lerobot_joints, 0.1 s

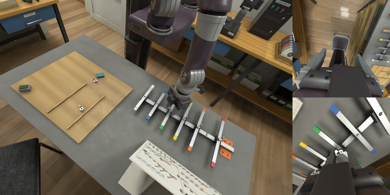R joints 42 27 41 96 1 16 80, 318 -417 60, 1 0 -100, -84 54 -1, 38. L joints -29 11 -1 115 0 55 29, 350 25 321, 0 0 -100, 0 -100 0, 94. Torso joints 800. Base. Camera 323 -799 593, -20 54 -81, 82 55 16
{"right_j1.pos": 41.7, "right_j2.pos": 26.6, "right_j3.pos": 41.0, "right_j4.pos": 95.8, "right_j5.pos": 1.3, "right_j6.pos": 16.2, "right_j7.pos": 80.0, "right_grip.pos": 41, "left_j1.pos": -29.4, "left_j2.pos": 10.6, "left_j3.pos": -1.2, "left_j4.pos": 115.4, "left_j5.pos": -0.1, "left_j6.pos": 55.3, "left_j7.pos": 29.5, "left_grip.pos": 100, "t1.pos": 800.3, "forward.pos": 0.0, "left.pos": 0.0, "turn_left.pos": 0.0}

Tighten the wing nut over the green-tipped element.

{"right_j1.pos": 41.8, "right_j2.pos": 26.3, "right_j3.pos": 41.3, "right_j4.pos": 95.6, "right_j5.pos": 0.8, "right_j6.pos": 16.3, "right_j7.pos": 53.6, "right_grip.pos": 41, "left_j1.pos": -29.4, "left_j2.pos": 10.5, "left_j3.pos": -1.3, "left_j4.pos": 115.4, "left_j5.pos": -0.1, "left_j6.pos": 55.3, "left_j7.pos": 29.5, "left_grip.pos": 100, "t1.pos": 800.3, "forward.pos": 0.1, "left.pos": 0.0, "turn_left.pos": 0.0}
